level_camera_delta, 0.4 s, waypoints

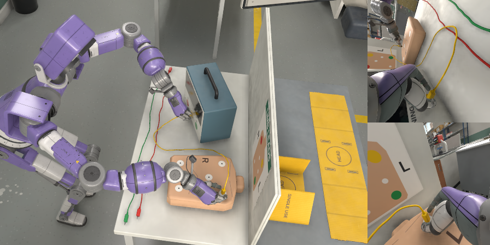R 209 1263 711, 69 61 38, 47 1 -88, 16, tips 15 25 124, 15 69 126, 6 43 74, -10 40 66. L 76 1301 1142, 56 78 29, -25 -17 95, 12, tips 16 -27 124, 15 -67 125, 6 -43 73, -10 -40 66. Base. Camera 1353, 4 77 64, 100 -5 0

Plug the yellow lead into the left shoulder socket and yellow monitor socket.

Rt500500500i500500500m500500500r500501499 L500500500500500500490t499492500i500507500m500499502r500500500 B500500500
